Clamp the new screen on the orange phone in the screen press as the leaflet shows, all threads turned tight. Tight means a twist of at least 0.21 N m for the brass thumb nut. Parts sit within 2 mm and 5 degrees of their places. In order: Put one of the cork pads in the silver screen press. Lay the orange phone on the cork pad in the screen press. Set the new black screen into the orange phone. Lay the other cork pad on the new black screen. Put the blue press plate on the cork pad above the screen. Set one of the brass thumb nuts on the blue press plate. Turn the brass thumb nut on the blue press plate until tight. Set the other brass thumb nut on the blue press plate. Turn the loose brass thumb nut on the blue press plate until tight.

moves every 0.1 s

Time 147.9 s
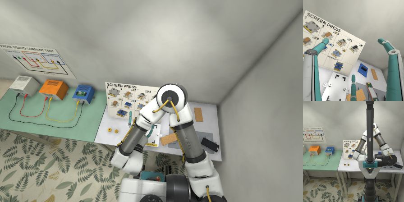C561 R492697336518529594598503480175t500404700i583548700m417548700e518612316

R499499499
B498503500
B492510500
B483521500
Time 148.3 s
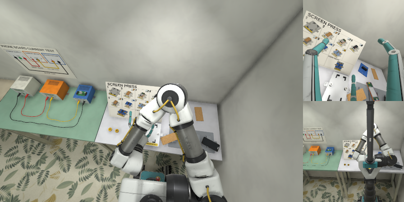C561 R490697336518529594598503480175t500404700i583548700m417548700e516612316

B475531500
B469539500
B465545500
B462548500
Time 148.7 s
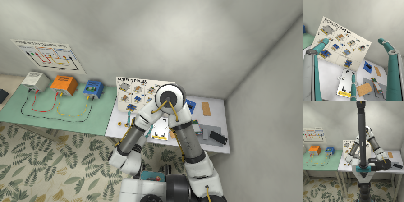C561 R489697336518529594598503480175t500404700i583548700m417548700e517612317

B461548500
B462546500
B465543500
B469537500
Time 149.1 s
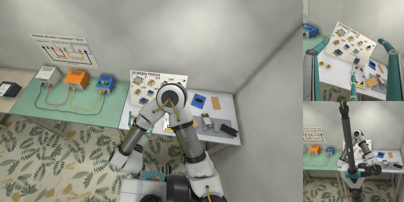C561 R492697336519529594598502480175t500404700i583548700m417548700e521612317

B475530501
B483521501
B491512500
hold
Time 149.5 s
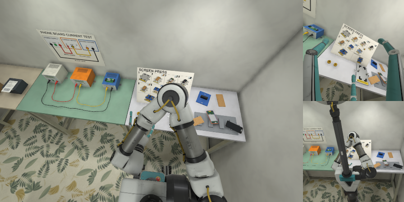C561 R494697336519529594598502480175t500404700i583548700m417548700e522612316

hold
hold
hold
hold
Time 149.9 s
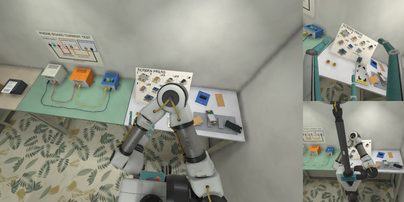C561 R492697336518529594598503480175t500404700i583548700m417548700e518612316

hold
hold
hold
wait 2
R499502499
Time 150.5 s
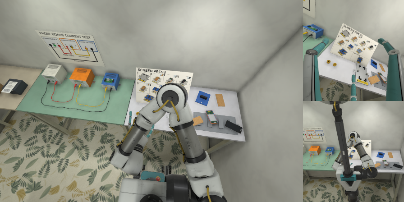C561 R492697336518529594598503480175t500404700i583548700m417548700e518612316

R499508499e502511503
R499518499e501520504
R500527500e500528504
R500533501499500500500e499532505
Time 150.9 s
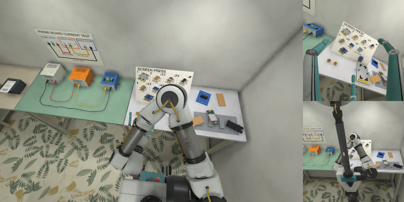C561 R491698335518529594598503480175t500404700i583548700m417548700e517613315

R499534501498500500500e500533507
R499530501e502530507
R500520500e504522505
Re503511503
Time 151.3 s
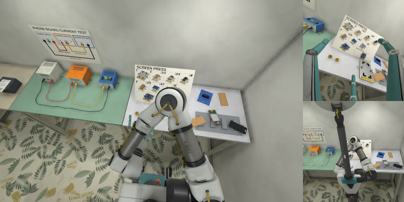C561 R491699331518531593598502480175t500404700i583548700m417548700e517614313

hold
R499499499
hold
hold
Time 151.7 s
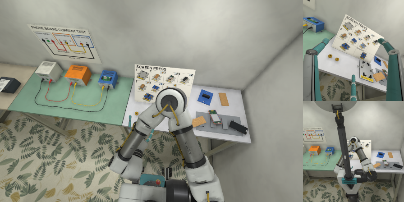C561 R491699330518531593598502480175t500404700i583548700m417548700e517614312

hold
R507501499498502500500t500503500i498499500m502499500e504492497
R516502500495504500500t500508500i493496500m507496500e510483493
R531504501491508500500t500512500i490494500m510494500e519469487
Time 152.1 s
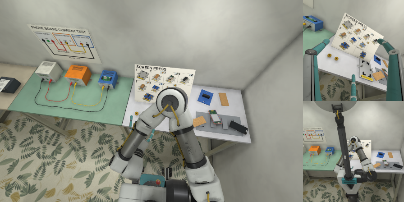C561 R493699330520533592598502478172t500408700i580546700m420546700e518612311

R544506502488511500500t500511500i490495500m510494500e530461485
R556508503484514500500t500511500i491495500m509495500e548468491
R563509504482516500500t500511500i490495500m510495500
R567510505481517500500t500511500i491494500m509495500
